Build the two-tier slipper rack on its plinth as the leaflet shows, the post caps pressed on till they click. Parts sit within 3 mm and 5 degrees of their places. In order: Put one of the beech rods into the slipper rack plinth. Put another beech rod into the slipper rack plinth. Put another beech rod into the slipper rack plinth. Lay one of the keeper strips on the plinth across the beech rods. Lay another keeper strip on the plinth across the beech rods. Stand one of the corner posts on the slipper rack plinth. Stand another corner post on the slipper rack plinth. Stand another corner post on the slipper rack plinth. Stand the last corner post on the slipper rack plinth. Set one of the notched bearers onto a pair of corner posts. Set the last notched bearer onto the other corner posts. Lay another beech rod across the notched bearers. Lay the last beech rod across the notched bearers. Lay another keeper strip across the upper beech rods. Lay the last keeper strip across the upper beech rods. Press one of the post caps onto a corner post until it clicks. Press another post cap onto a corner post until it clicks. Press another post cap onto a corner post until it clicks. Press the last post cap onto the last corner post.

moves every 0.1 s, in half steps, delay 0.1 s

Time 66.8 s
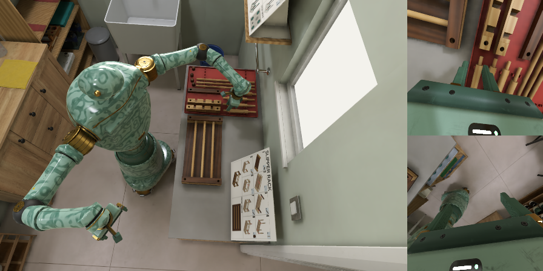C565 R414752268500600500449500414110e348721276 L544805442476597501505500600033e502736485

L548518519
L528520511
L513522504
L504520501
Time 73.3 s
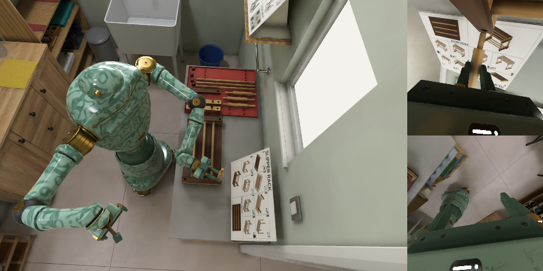C565 R414752268500600500449500414110e348721276 L528796328588523458543498590023e495751413

L500516500
L499520501
L499518501
L499510501
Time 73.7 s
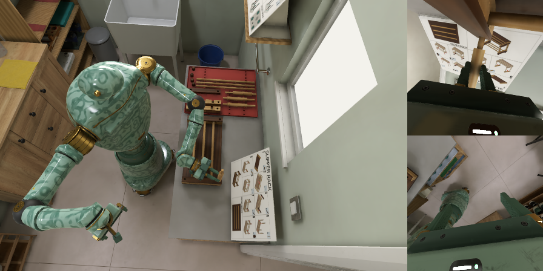C565 R414752268500600500449500414110e348721276 L528799328588523458543498590023e495753413

hold
hold
hold
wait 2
L501510501
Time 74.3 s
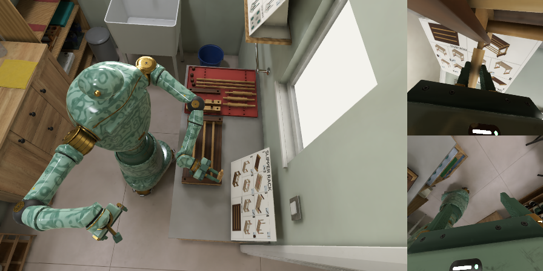C565 R414752268500600500449500414110e348721276 L528801328588523458543498590023e494754413

L500518500
L500518500
L499514501500500500512
hold
